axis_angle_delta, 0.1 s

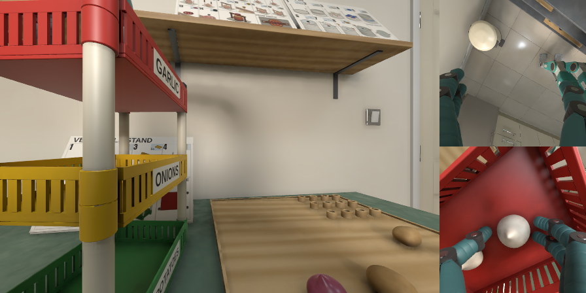R 468 -56 1191, 0 -1 -100, -36 93 -1, 56, tips 0 -38 145, 12 36 146, -12 35 146. L 234 522 1116, 0 0 -100, 0 -100 0, 126, tips 0 75 145, 12 -74 147, -12 -74 147. Base. Head -36 0. Camera 180 -53 1089, 81 -59 0, -59 -81 0

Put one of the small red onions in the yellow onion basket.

right position: 0.0 0.0 0.0; gripper: 6.2; thumb: 0.0 -0.2 0.1; index: 0.0 0.2 0.0; middle: 0.0 0.4 0.0
left position: 0.0 0.0 0.0
base: 0.0 0.0 0.0
